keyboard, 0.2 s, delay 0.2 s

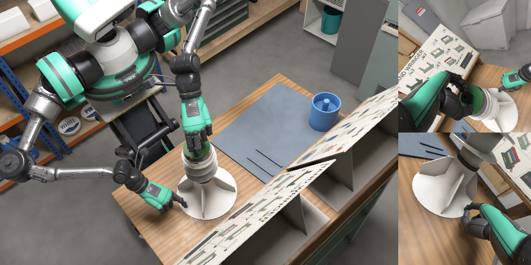R -243 1083 530, 3 100 -1, 93 -3 -37, 0, tips 33 78 94, 29 109 121, 5 41 64, -10 38 59, -22 38 55. L -112 789 581, 0 100 1, -13 -1 99, 39, tips 15 -19 125, 24 -74 125, 6 -74 125, -10 -40 66, -21 -39 59. Base. Camera 1964, -10 79 61, 99 12 0

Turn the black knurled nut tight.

L> s1 q24 x1 thumb -1 -2 0 index 0 1 0 middle 0 1 0
